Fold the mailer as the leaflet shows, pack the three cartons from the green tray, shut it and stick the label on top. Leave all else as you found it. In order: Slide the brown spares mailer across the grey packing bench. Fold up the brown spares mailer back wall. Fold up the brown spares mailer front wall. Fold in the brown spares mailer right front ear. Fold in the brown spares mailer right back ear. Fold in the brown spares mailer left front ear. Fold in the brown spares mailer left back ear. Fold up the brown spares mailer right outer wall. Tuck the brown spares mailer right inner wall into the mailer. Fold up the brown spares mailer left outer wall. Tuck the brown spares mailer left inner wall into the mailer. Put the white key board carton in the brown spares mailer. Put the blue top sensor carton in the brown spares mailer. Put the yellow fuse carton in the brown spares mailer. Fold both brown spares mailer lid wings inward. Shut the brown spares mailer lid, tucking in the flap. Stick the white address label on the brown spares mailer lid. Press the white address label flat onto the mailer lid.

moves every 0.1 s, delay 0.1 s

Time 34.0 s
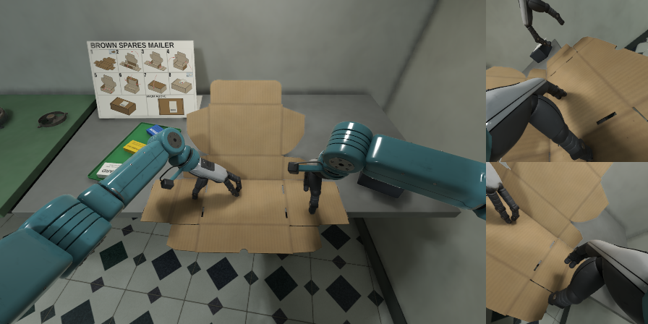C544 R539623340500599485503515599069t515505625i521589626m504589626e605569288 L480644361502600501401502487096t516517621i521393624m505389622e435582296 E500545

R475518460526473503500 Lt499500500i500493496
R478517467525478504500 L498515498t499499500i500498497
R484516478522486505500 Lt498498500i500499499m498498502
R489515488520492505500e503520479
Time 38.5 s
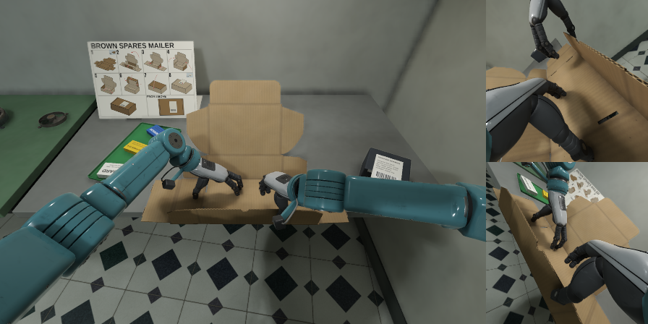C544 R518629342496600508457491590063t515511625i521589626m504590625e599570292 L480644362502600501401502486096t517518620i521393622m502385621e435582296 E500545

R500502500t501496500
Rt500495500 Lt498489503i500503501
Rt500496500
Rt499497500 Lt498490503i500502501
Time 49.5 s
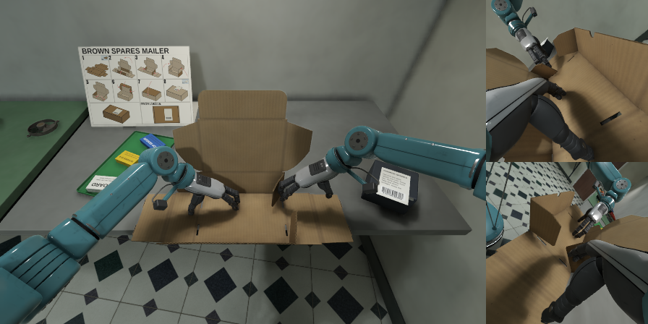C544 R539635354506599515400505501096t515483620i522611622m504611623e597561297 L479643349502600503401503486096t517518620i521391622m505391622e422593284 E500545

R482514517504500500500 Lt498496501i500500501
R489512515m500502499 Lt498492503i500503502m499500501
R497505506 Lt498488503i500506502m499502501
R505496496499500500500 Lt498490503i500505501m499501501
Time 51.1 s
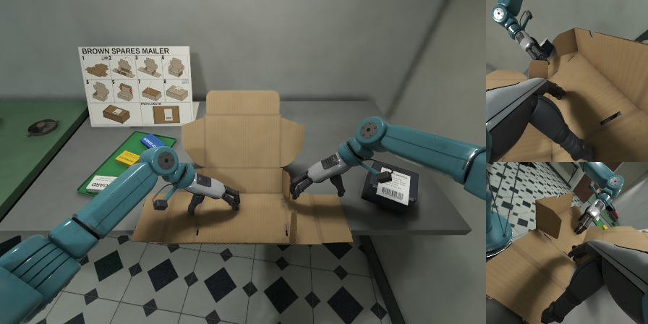C544 R551635356505600500400505500096t515482620i522611621m504612622e596562297 L479644349502600503401503486096t517518620i521391622m505391622e422593284 E500545

R501497496500501500500t500505503i500497502m500496503 L497510498
R503487481500503500500 L497498498t498498500i500499499m499497500
R503474471500504501500t500506503i500496503m500495503 L493488496t498501499i500496498m499496499
R499462476500502503500i500495502m500495501 L482484493499501502500t499504498i500496498m500497499
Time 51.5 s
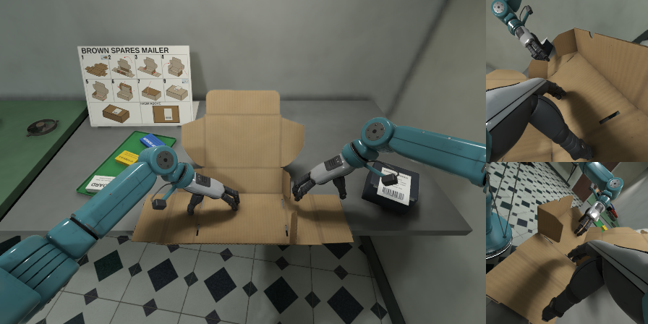C544 R552629348505600500400505504096t515487623i521608623m504608625e605558291 L477641347501600502401502486096t516516620i521390621m504388622e420593283 E500545

R491460486500500504500t500507502m500497500e516479491 L470488488499502503500i500497499
R481467494500500504500t500501500i499500500m500499500 L461495487499502504500
R471478496t500501500i500501499m500499500 L457498486499503504500
R461490498t500498499i500499500 L456498485499503505500
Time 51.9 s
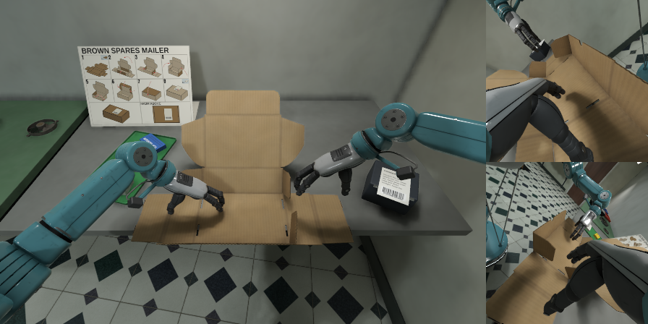C544 R545615344501600501400501504096t515491624i521605624m504605625e609551290 L463638342496600501401496489096t516520619i521387620m504387621e409592279 E500545

R453499499i500499501 L455498485499503505500
R450502499e474500519 L456499485499503505500
R450503499e472499519 L456499485499503504500
R450502499e470499518 L456498485499503504500
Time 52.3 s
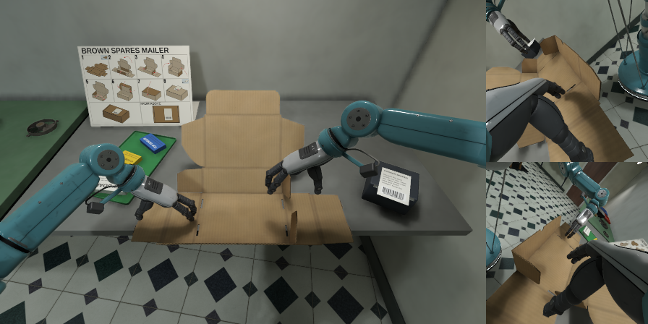C544 R528615344501600500400501504096t516490623i521605624m504604625e602551295 L446637336490600500401490493096t516520619i521387620m504387621e400590274 E500545

R452507499e468503516 L459499483499503504500
R458519500e468510513 L464501478499503502500
R469531500e473518508 L472505470499503499500
R484537500e482522503 L480507463499503496500
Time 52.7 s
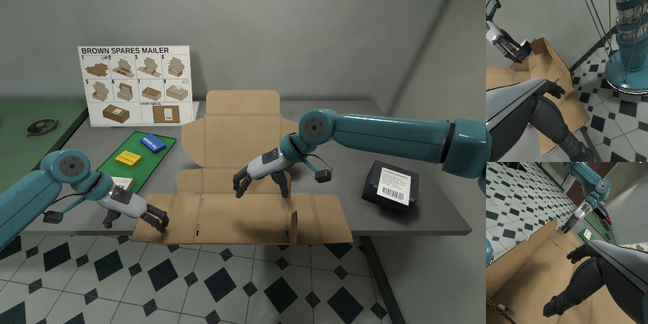C544 R509621343501600500400501504096t516490623i521604625m504604625e588552302 L430637328487599500401487498096t516520619i521387620m504387621e390587266 E500545

R495538500e489522499 L488507458499502495500
R500539500e491523497 L495506455500501495500
R500536500e491522497 L499505460500500496500
R500530499e492518497 L500503477
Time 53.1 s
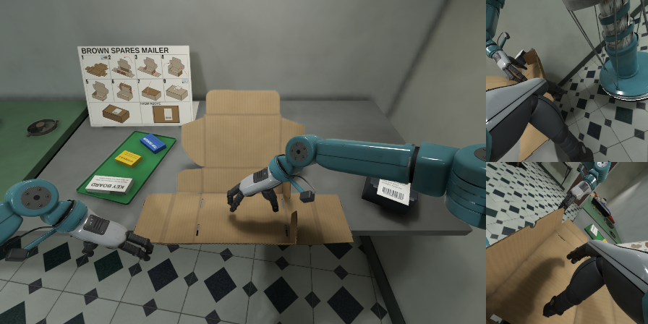C544 R507638343501600500400501504096t516490623i521604625m504604625e581564302 L426640309494600500400494500096t516520619i521387620m504387621e378583247 E500545

R500523500e493514497
R500517500e494511497
R502514500m499501500e496508498
Re496505500
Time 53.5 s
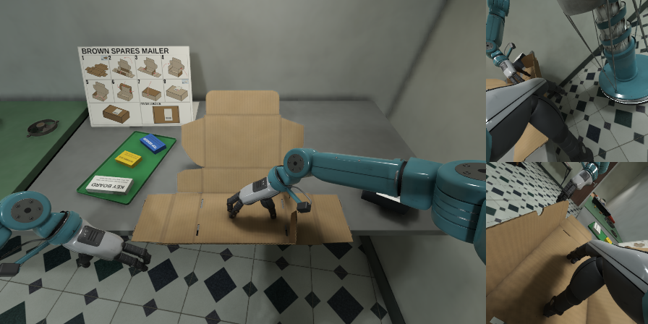C544 R506643344498600501400498504096t515489623i521604625m505603624e579568302 L426640307494600500400494500096t516520619i521387620m504387621e377582247 E500545

Rm498503501
Rm498503502
Rm498504502
L500500501
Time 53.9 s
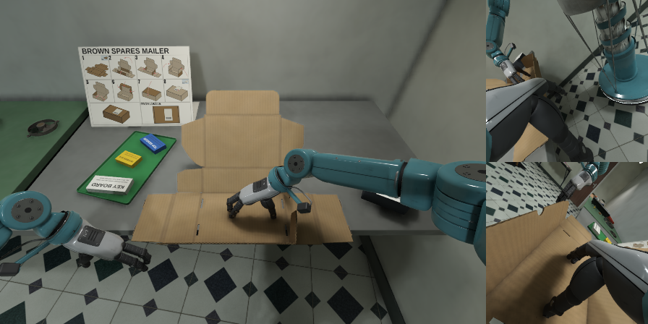C544 R506643344498600501400498504096t516489623i521604625m505602624e579568302 L426640307494600500400494500096t516520619i521387620m504387621e378582247 E500545

Rt499501500m497505502
Rm497505502
hold
Rm497506502 L507502501t499499500i500502500
Rt499502500m496506501 L523504501500501499500t499493502i500506502m500503500
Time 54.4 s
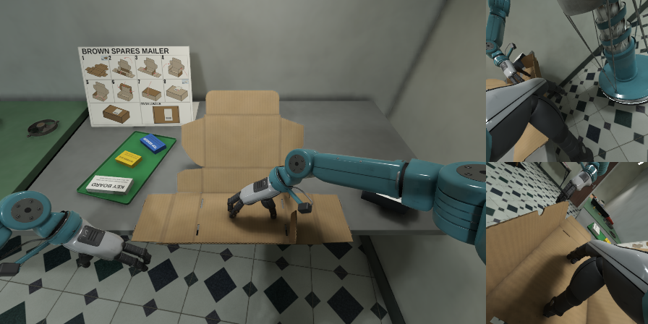C544 R506643344497600501400497504096t515490623i521604625m505603625e580568302 L426640307494600500400494500096t516520619i521387620m504387621e378583247 E500545

Rt500504500 L533504507t500498501i500501500m500501500
L526504519t500493503i500504502m500503501
Rt500504501m496506500 L513503530t500485504i500509503m500506502
R500513500t500501501i500497501m498501500 L506501536t500476504i499515504m500509502
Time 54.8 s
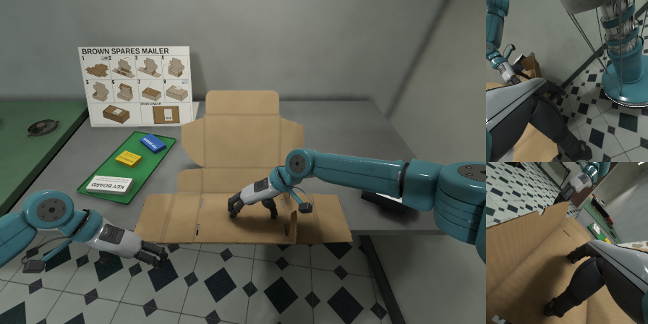C544 R506643344497600501400497504096t515491623i521604625m505604626e580568302 L437641312495600500400495501096t515514621i521392622m504389622e384589254 E500545

Rt500509503i500491503m499496501 L507497537t500482503
Rt500518503i500485503m499493501 L512492538t500515496i500490497m500495499
Rt500520503 L519489537498499500500t500522496m499491499
Rt500518504i500494501m499496501 L527489535495499500500m499490499
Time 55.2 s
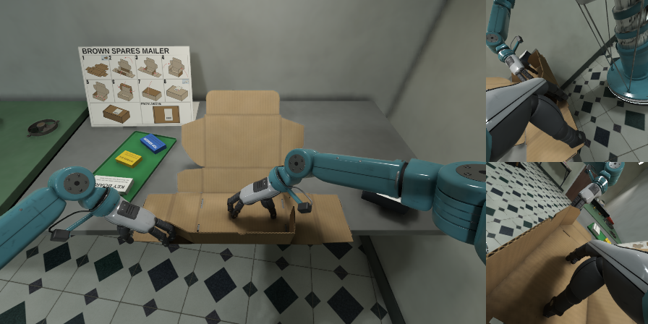C544 R506643344498600501400498504093t515491624i521596627m505602625e579568302 L441639326495600500400495501095t515505623i521397624m505393623e394590268 E500545

Rt500511503i500499500m499498501 L534494529492500500500t500507498m499493499
Rt500505502i500502500m499500501 L539499519490500501500
R504514499499500498500t500502501i500504500m499501501 L539504507490500501500
Rt499500500i500504499 L533507495491500500500m500499499
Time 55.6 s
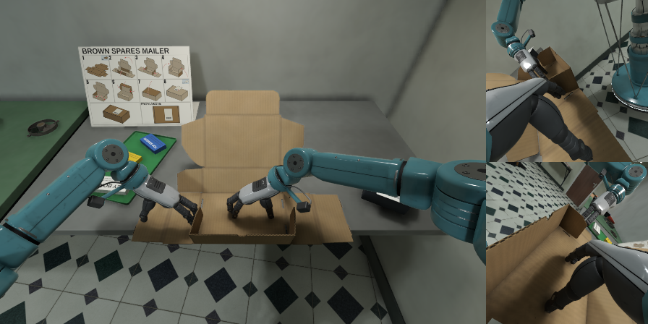C544 R506643344498600501400498504089t515495625i521597627m506602625e579568302 L455637336495599488400495501096t515517620i521390621m504385622e408589282 E500545

R503513499t500499500i500504499m499501501 L525509487493500500500m500502500
Rt500498500i500505499m499502501 L517510483m500504501
Rt500497499 L509507486
Ri500504499 L501502498i501498500
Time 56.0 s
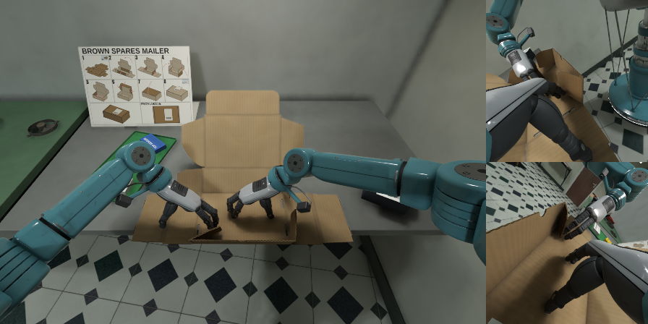C544 R506643344498600501400498504091t515494625i521599626m506601625e579568302 L465640330495598480400495502096t515518620i521390621m504387622e411592281 E500545

Rt500497499i500504499 L493497510501500499500
L483493519503500499500
L475492519506500500500
Ri500501500 L470493512509500500500
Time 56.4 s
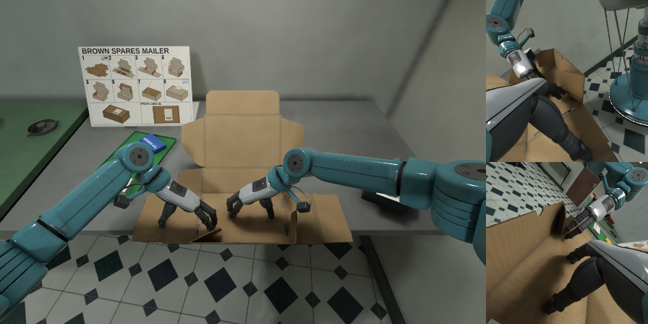C544 R505643344498600501400498504094t515493624i521602625m506601625e579568302 L461638334496598483400496501096t515517620i521388621m504388623e409590282 E500545

L468496502510500500500i500501500
Rt500498500 L468500496510500500500
L475502494509500500500
L486502497
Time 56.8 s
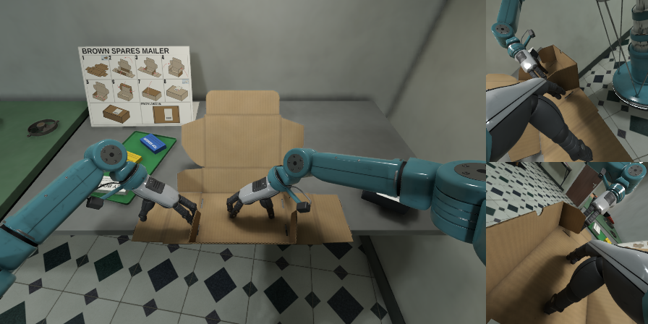C544 R505643344498600501400498504093t515493625i521602626m506601625e579568302 L448637335495600497400495501096t515517620i521389622m504388623e399590274 E500545

hold
hold
hold
Rt500497499
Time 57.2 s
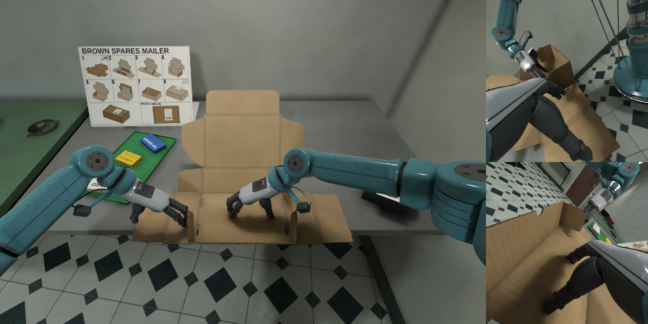C544 R505643344498600501400498504093t515493625i521602626m506601625e579568302 L446637334495600500400495501096t515517620i521389621m504388623e398590273 E500545

hold
hold
L500502502
hold
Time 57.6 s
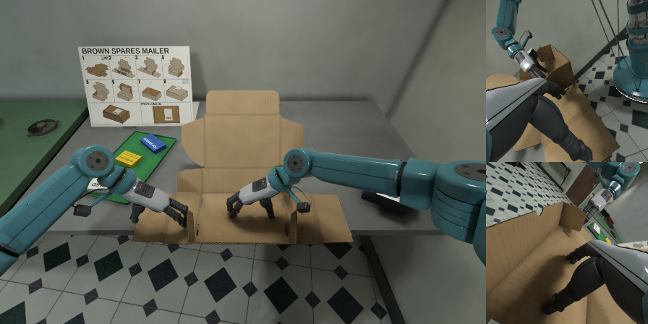C544 R505643344498600501400498504094t515492624i521602626m506601625e579568302 L446637334495600500400495501096t515517620i521389621m504388623e398590273 E500545

hold
hold
L487501514500494503500
L473501526499489506500
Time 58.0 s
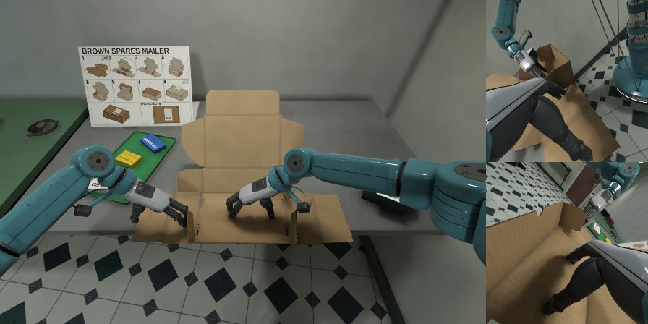C544 R505643344498600501400498504094t515492624i521602626m506601625e579568302 L444637336494600500400494498096t515517620i521389621m504388623e398590273 E500545

L465501532499487507500
L467501532499487506500
L476500535500485505500
L487500539500484503500
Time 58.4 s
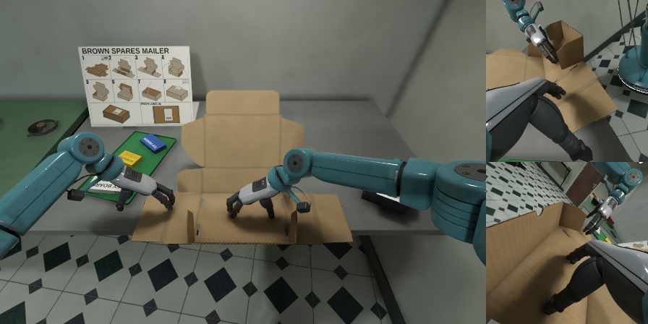C544 R505643344498600501400498504094t515492624i521602626m506601625e579568302 L431637349486599496403486478096t515517620i521389621m504388623e400585280 E500545

L496500542500482502500
L500500544500481501500
L503500545501481501500
L507502543501483500500
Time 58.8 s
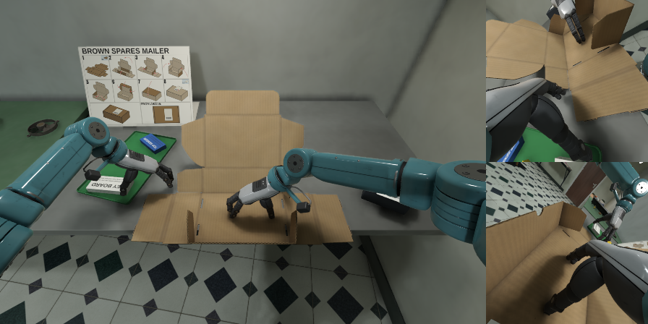C544 R505643344498600501400498504094t515492624i521602626m506601625e579568302 L429637366486599492413484454096t515517620i521389621m504388623e412578292 E500545

L520506530503489497500
L530511513504496494500
L523514494504503495500
L510512481503509497500
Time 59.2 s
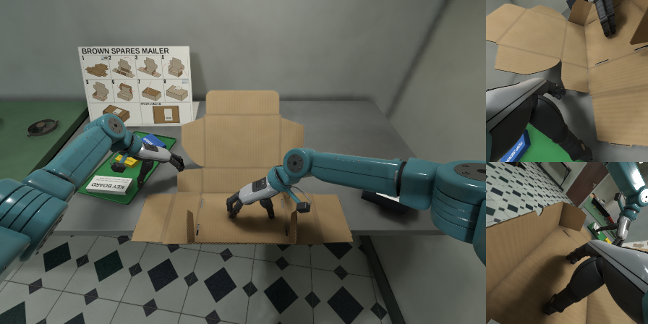C544 R505643344498600501400498504094t515492624i521602626m506601625e579568302 L439640372493600495416491447096t515517620i521389621m504388623e419577295 E500545

L501509474502512498500
L501507471500515498500
L505498472499519499500i502502501e483507488
L511484478500522500500
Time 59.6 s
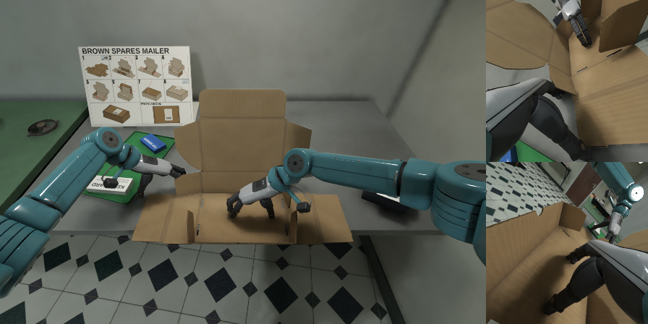C544 R505643344498600501400498504094t515492624i521602626m506601625e579568302 L440641361495600498407495465096t515517620i521389621m504388623e411584287 E500545

L519481484502524501500i501501500
L526485488505523501500
L534492490507518501500
L538498492509512500500i501498500
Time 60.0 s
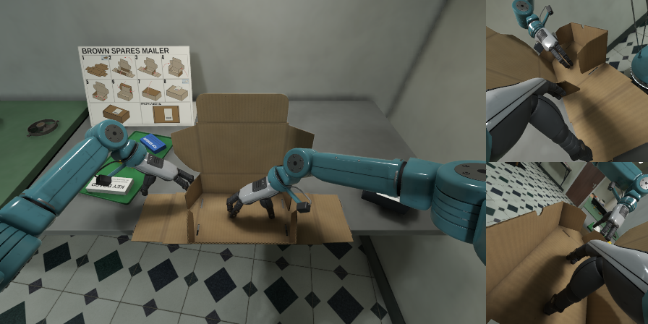C544 R505643344498600501400498504094t515492624i521602626m506601625e579568302 L450634356494600507400494494096t515517620i522390622m503391624e410585287 E500545

L538505499510506500500i500499500m501498499
L534511507509502500500m501497499
L525515514506500500500i499500500
L516515516503500500500
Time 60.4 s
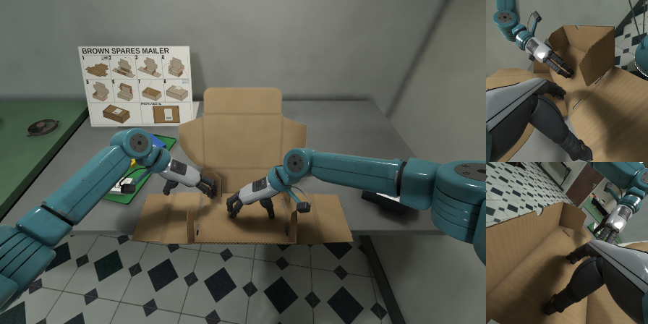C544 R505643344498600501400498504094t515492624i521602626m506601625e579568302 L464637358495598519400495499096t515517620i522389622m505389623e416588287 E500545

Lm500498499
L498501501
L487492492497500500500
L478486486494500500500m499500500
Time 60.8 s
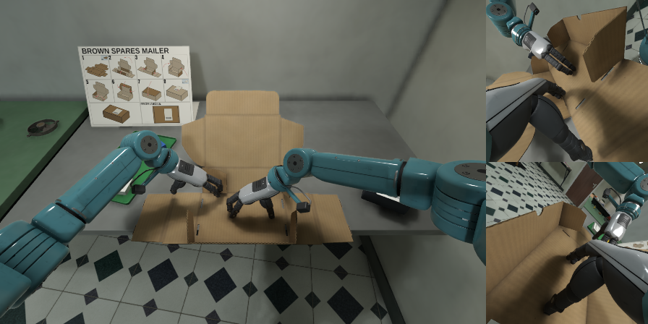C544 R505643344498600501400498504094t515492624i521602626m506601625e579568302 L463638358495598519400495499096t515517620i521389622m505387622e416588287 E500545

L471487491492499500500
L467492499490499500500
L467498506489500500500m500501501
L471502508489500500500
